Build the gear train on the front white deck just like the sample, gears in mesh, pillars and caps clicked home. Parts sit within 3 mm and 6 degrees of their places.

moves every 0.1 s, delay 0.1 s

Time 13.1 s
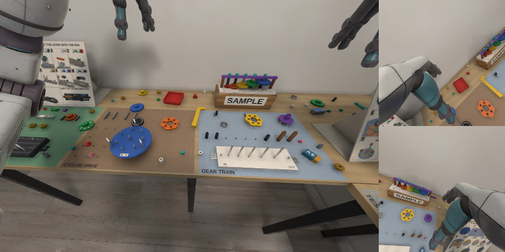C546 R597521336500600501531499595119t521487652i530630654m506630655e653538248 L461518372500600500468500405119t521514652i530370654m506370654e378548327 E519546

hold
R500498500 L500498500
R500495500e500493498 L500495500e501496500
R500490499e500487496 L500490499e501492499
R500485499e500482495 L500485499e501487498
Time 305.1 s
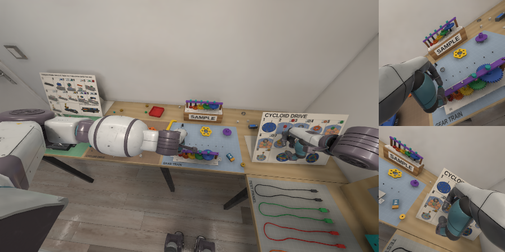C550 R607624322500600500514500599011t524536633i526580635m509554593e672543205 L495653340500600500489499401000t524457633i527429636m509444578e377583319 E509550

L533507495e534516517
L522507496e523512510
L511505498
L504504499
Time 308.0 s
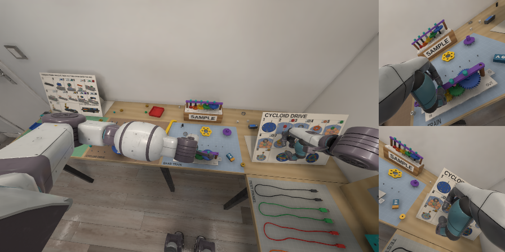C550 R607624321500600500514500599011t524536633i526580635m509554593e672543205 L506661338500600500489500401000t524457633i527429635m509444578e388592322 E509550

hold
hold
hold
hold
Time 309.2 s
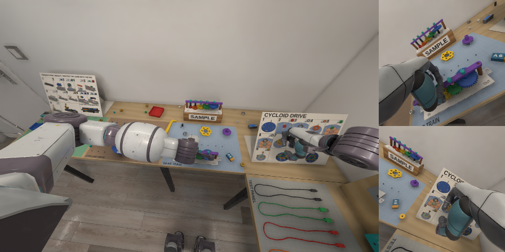C550 R607624322500600501514500599011t524536633i526580635m509554593e672543205 L506662337500600500489500401000t524451631i531438632m509444578e388592323 E509550

Lt502485493
L497504504t503485493i500510494
L496506504t503484493i501512493
L495507504i502512493
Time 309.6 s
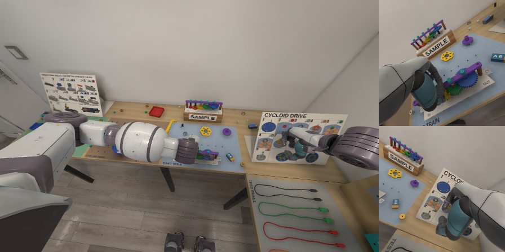C550 R607624322500600501514500599011t524536633i526580635m509554593e672543205 L507661338500600500489500401000t523451631i529438633m509444578e389592323 E509550

hold
Lt504483492i502513492
hold
hold
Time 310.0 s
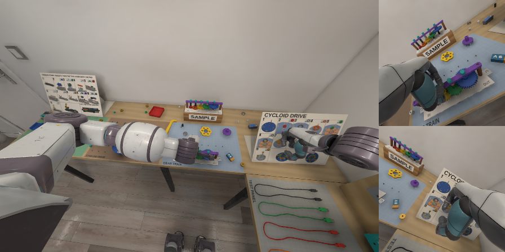C550 R607624322500600500514500599011t524536633i526580635m509554593e672543206 L507661338501600501489501401000t523451632i529438634m509444578e389592323 E509550

L494505504
L494502504
L495500504
L495498504t504482491
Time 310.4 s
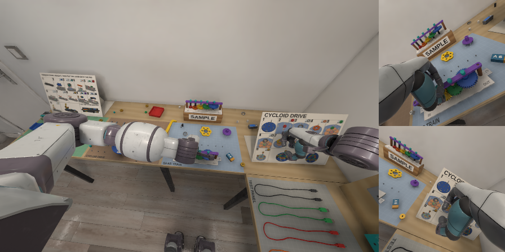C550 R607624322500600500514500599011t524536633i526580635m509554593e672543205 L507661337500600500489500401000t523450633i529439634m509444578e389592323 E509550

L495498504i503514491
Li503514490
Lt504482490
hold
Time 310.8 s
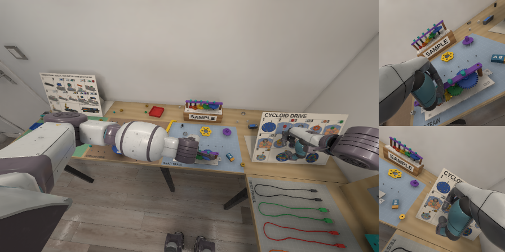C550 R607624322500600501514500599011t524536633i526580635m509554593e672543205 L507660337500600500489500401000t523450633i528439635m509444578e389592323 E509550

hold
L497500502t503489494i501506494m500501503
L500499500t502503498i499492499m500502509
Lt502513502i498485501m500501508
Lt502515503i498484501
Lt500511501i498488501m500500503
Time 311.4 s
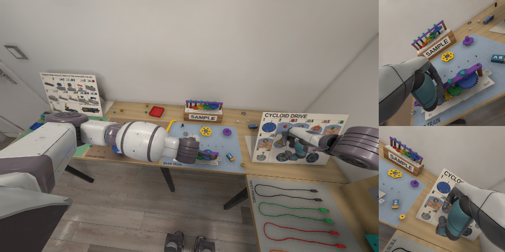C550 R607624322500600500514500599011t524536633i526580635m509554593e672543205 L507660337500600500489500401000t524457633i527428635m509446586e390592323 E509550

Lm499500506
Lt500501499
hold
Lm500500501
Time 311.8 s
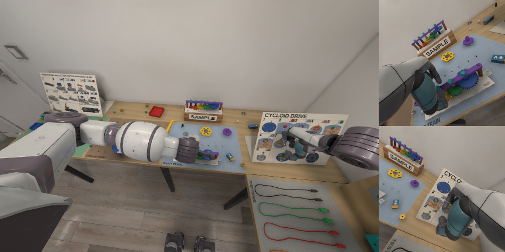C550 R607624322500600500514500599011t524536633i526580635m509554593e672543205 L507660337500600500489500401011t524464633i526419635m508446592e390592323 E509550

hold
L498500501
L496499502
L494499503
L494500503
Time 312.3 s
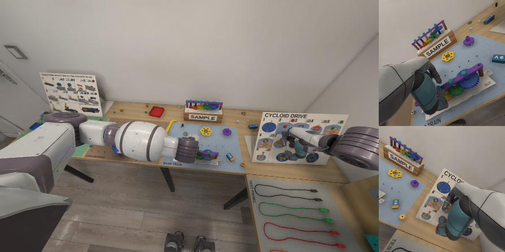C550 R607624322500600500514500599011t524536633i526580635m509554593e672543205 L506660338500600500489500401011t524464633i526419635m508446593e388591323 E509550

hold
hold
hold
L499500500500500496500e492497497
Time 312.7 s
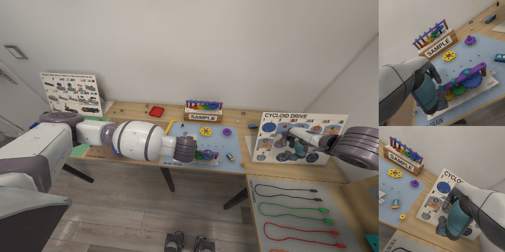C550 R607624322500600500514500599011t524536633i526580635m509554593e672543205 L505660338500600500489500401011t524464633i526419635m508446593e387591322 E509550

L498500500499500492500e483496491
L497500501499500487500
L497499501498500483500
L496501500498500481500
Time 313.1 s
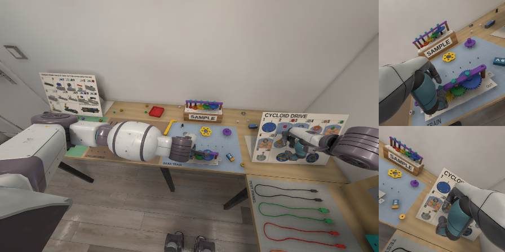C550 R607624322500600501514500599011t524536633i526580635m509554593e672543205 L505659339513599499489500401011t524464633i526419635m508446593e378590316 E509550

L497501500498500480500e466496472
L497501500498500480500
L497501500498500480500
L496502499498500482500
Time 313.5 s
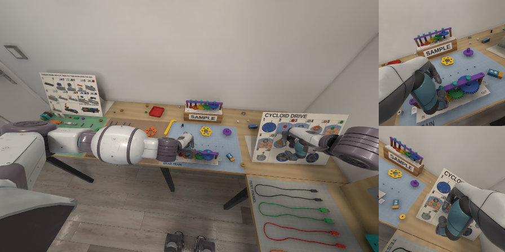C550 R607624322500600501514500599011t524536633i526580635m509554593e672543205 L505659339538592496489500401011t524464633i526419635m508446593e366589305 E509550

L497502500498500484500
L498502500499500489500
L499501500499500493500
hold
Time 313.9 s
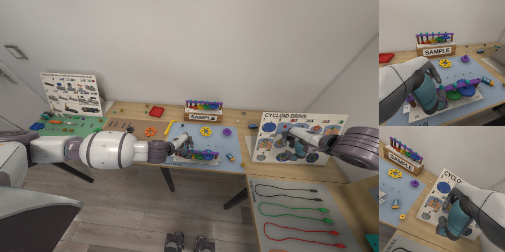C550 R607624322500600500514500599011t524536633i526580635m509554593e672543205 L505659338554584494489500401011t524464633i526419635m508446593e361589298 E509550

L500500500500500498500
hold
hold
L501499500501500504500t500499500i500502500
